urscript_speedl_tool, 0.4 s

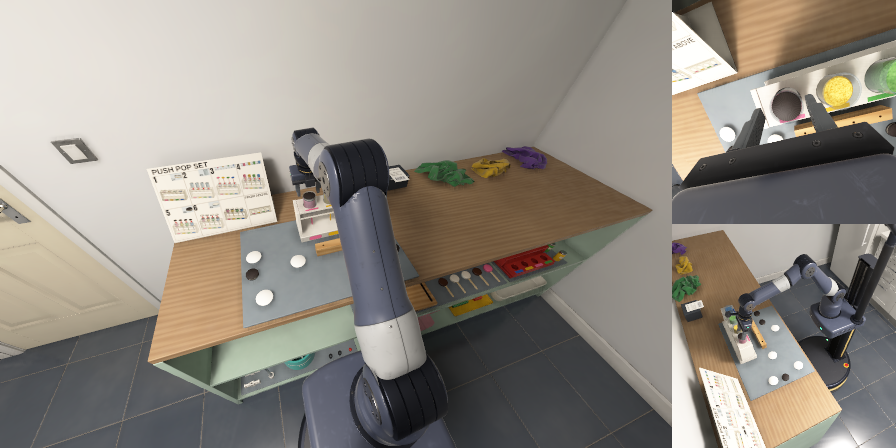R -101 521 676, -8 96 26, 95 0 30, 60. Base. Head -17 46. Camera 743, 0 72 70, 100 0 0

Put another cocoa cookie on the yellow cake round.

speedl(in_tool([-0.085, -0.150, -0.024, 0.00, 0.00, 0.00]), a=5)
rq_move(116)
set_base([0.000, 0.000, 0.000])
set_head([0.00, 0.00])
